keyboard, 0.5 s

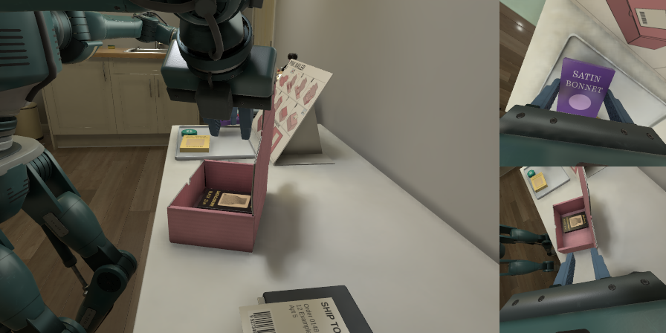R -21 124 426, 7 77 64, 99 3 -15, 30. L -69 320 1213, 0 100 0, 50 0 -86, 79. Base. Camera 1179, 1 39 92, 100 -3 0

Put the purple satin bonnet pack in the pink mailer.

L> d3 r32 s121 e9 x2
